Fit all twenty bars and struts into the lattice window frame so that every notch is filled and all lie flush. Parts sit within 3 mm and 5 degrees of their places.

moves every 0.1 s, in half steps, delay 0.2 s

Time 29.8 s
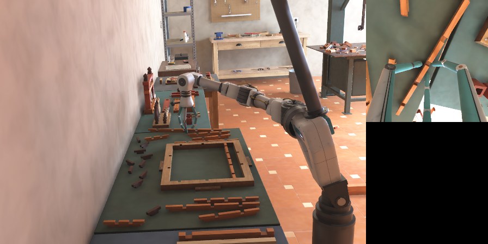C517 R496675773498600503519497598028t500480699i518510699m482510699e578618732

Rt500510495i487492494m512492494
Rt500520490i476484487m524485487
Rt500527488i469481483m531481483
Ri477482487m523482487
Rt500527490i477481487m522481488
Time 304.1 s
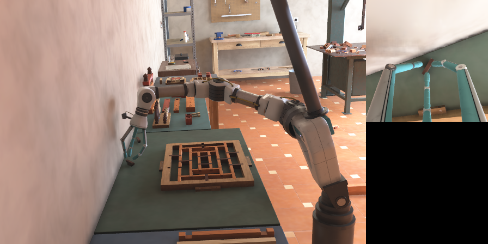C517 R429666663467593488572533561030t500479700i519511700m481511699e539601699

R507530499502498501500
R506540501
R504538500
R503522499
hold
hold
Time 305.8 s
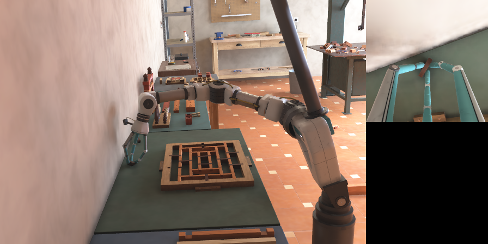C517 R429674664466593488571533562013t500486700i509507699m490507700e539604701

R504494497
R504480497m522483488
R504462497i478482488
R507436495501498498500i478482487
R516422490503494499500
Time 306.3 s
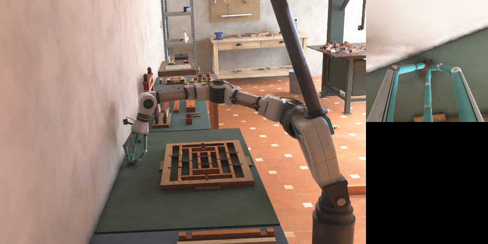C517 R429672664466593488571533562006t500488699i503507698m495507698e539603701

R539424477508482497500
R564442463513472496500
R580464453514462494500e520470513
R587480448517460493500e523478516
R591492450515458492500e522486518
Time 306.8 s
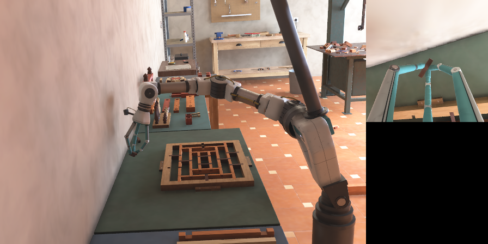C517 R436659660469594489565529570006t500488699i503507698m495507698e542596702

R592496448515458492500e517492515
R592496448515456492500e514490512
R593496446513456491500e512490508
R593496446513456491500
R590498447512456490500
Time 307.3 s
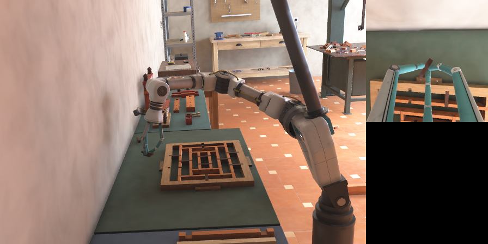C517 R455658650476597492541517590006t500488699i503507698m495507698e547592705

R589498449512458490500
R584502451509460491500
R574510457509464491500
R563518465508470493500
R544528475505480494500
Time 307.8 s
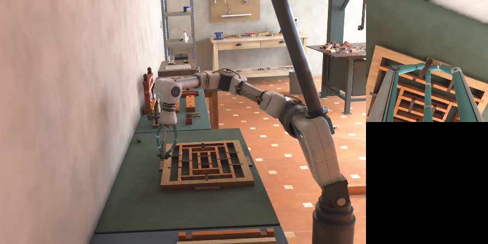C517 R472659640483598494515508598006t500488699i503507698m495507698e548590706

R526528484502488496500e497508501
R513520491
hold
R504502497
hold
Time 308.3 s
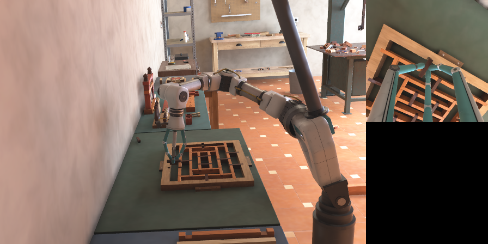C517 R481664636488599496501505600006t500488699i503507698m495507698e548591706

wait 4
R501498498
hold
hold
R503498499501496507500
R503502499502494514500
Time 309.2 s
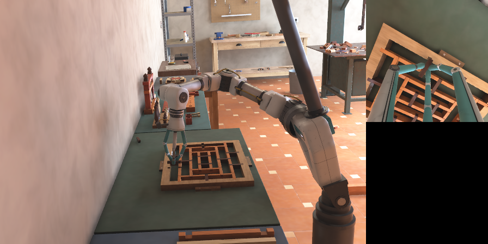C517 R481664635488599495501505600006t500488699i503507698m495507698e548591706

R504508500501494516500
R504512500500496513500
R503514499
R503512499
R503506499
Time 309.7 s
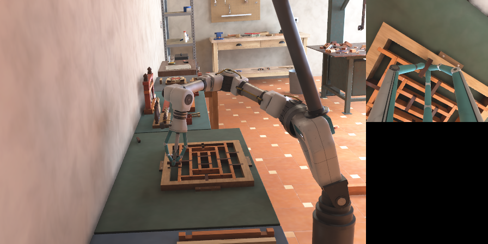C517 R480666636480598495497505600006t500488699i503507698m495507698e551592709

R505502498
R505504498
R505508498
R501510498
R499508497501498498500
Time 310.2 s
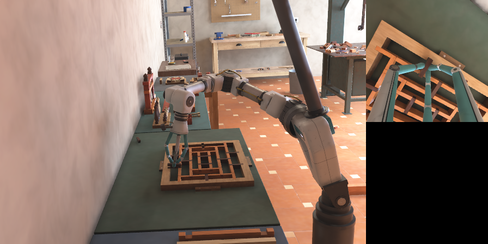C517 R481668636479598495497505600006t500488699i503507697m495507698e551593710

R499504497
R499502493501500498500
hold
R502500492500500500500
R503500495501496498500
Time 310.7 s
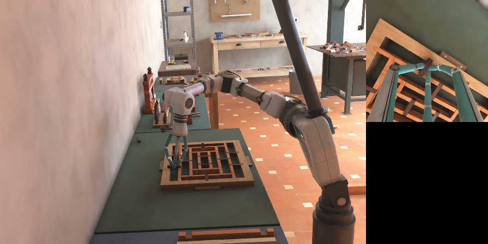C517 R480670635480598495497504600006t500488699i503507697m495507698e550593709

R504500497500494496500
R503502499500498496500
R502500501500504496500
R502500501499508497500
R502498501499510497500
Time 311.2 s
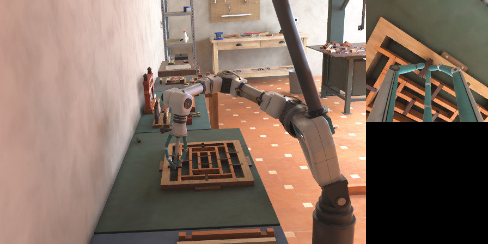C517 R481670635482598495495504600006t500488699i503507697m495507698e549594708

R500500500500506496500
R498502499501502494500
R498504499501496494500
R498506499501494494500
hold
